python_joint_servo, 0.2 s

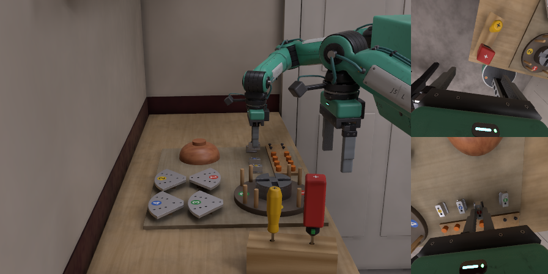R joints 70 56 -84 119 -105 86 -113, 487 -248 75, 1 0 -100, -7 -100 0, 16. L joints 48 74 -25 123 93 -115 43, 430 416 277, 0 0 -100, 0 -100 0, 110. Torso joints 695. Base. Camera 743 1322 635, -5 -95 -32, -100 6 -2
right.servo_j([1.226, 0.972, -1.467, 2.077, -1.838, 1.497, -1.968])
right.gripper.move(0.016)
left.servo_j([0.831, 1.291, -0.445, 2.146, 1.631, -2.011, 0.759])
left.gripper.move(0.110)
torso.move(0.695)
base.move(0.000, 0.000, 0.000)

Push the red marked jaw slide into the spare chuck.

right.servo_j([1.304, 0.890, -1.451, 2.130, -1.768, 1.579, -1.845])
right.gripper.move(0.000)
left.servo_j([0.839, 1.287, -0.444, 2.141, 1.635, -2.020, 0.760])
torso.move(0.691)
